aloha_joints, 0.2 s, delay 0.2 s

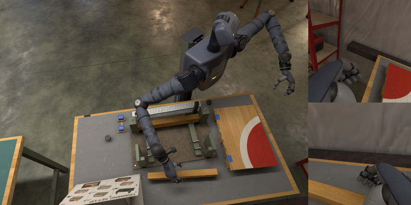R joints -46 46 45 102 87 -40 19, 374 -551 109, 40 50 -77, 78 -62 0, 57, tips 15 11 124, 21 83 125, 4 83 125, -12 84 122, -28 85 110. L joints 25 96 -40 125 102 -17 43, 458 270 255, 8 -74 -67, -99 -11 0, 58, tips 15 -10 124, 21 -83 125, 4 -83 125, -12 -84 121, -27 -85 109. Torso joints 716. Base. Camera 472 -783 1339, -41 31 -86, 66 75 -5
[0.428, 1.672, -0.704, 2.180, 1.776, -0.303, 0.747, 0.60, 0.015, -0.010, 0.124, 0.021, -0.083, 0.125, 0.004, -0.083, 0.125, -0.012, -0.084, 0.121, -0.027, -0.085, 0.109, -0.809, 0.806, 0.792, 1.774, 1.526, -0.696, 0.329, 0.60, 0.015, 0.011, 0.124, 0.021, 0.083, 0.125, 0.004, 0.083, 0.125, -0.012, 0.084, 0.122, -0.028, 0.085, 0.110, 0.716, 0.000, 0.000, 0.000]

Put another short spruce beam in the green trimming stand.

[0.428, 1.672, -0.704, 2.180, 1.775, -0.303, 0.748, 0.60, 0.015, -0.010, 0.124, 0.021, -0.083, 0.125, 0.004, -0.084, 0.125, -0.012, -0.084, 0.121, -0.028, -0.086, 0.109, -0.754, 0.780, 0.694, 1.726, 1.504, -0.640, 0.287, 0.60, 0.015, 0.010, 0.124, 0.021, 0.082, 0.126, 0.004, 0.083, 0.125, -0.012, 0.084, 0.122, -0.028, 0.086, 0.110, 0.716, 0.000, 0.000, -0.001]
